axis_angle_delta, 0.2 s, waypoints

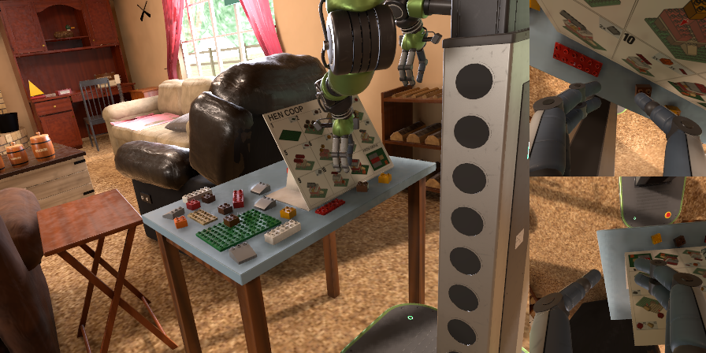R 218 -280 291, 0 0 -100, 0 100 0, 43, tips 0 -31 145, 12 29 147, -12 29 147. L 258 25 102, 0 3 -100, 37 -93 -3, 43, tips 0 31 146, 12 -29 147, -12 -29 147. Base. Camera -417 860 462, 74 -59 -33, -65 -75 -13

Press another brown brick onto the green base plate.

right position: 0.0 0.0 0.0; rotation: 0.75 -0.66 0.02 0.1; gripper: 4.3; thumb: 0.0 0.0 0.0; index: 0.0 0.0 0.0; middle: 0.0 0.0 0.0
left position: -0.7 -5.5 -2.7; rotation: -0.27 -0.06 0.96 4.5; thumb: 0.0 -0.1 0.0; index: 0.0 0.0 0.0; middle: 0.0 0.1 0.0
base: 0.0 0.0 0.0
